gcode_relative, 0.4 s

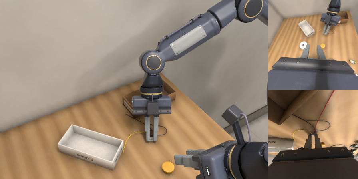R 592 158 799, -7 53 -85, -99 -13 0, 10. L 518 337 958, 60 -46 -65, -75 -61 -26, 26. Camera 601 695 1458, 6 -75 -66, -100 -9 1

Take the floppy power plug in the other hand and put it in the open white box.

T1 G91 G1 X-1.9 Y2.0 Z56.2 A1.7 B-1.1 C3.5 S0.4
T2 G91 G1 X-8.0 Y-50.1 Z16.7
